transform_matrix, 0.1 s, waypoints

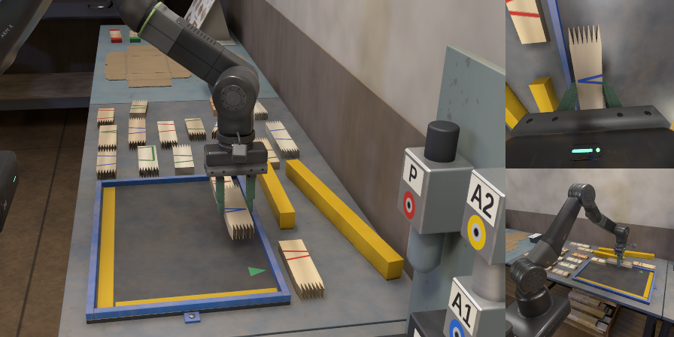R 619 -238 56, 0 0 -100, -100 0 0, 42. Base. Camera 444 -1309 619, 17 90 -41, 98 -18 2
matrix: 0.004 -1.000 0.003 0.619 -1.000 -0.004 -0.003 -0.238 0.003 -0.003 -1.000 0.056; gripper: 0.042
base: 0.000 0.000 0.000

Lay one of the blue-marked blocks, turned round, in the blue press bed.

matrix: 0.014 -1.000 -0.001 0.619 -1.000 -0.014 0.004 -0.239 -0.004 0.001 -1.000 0.036; gripper: 0.033
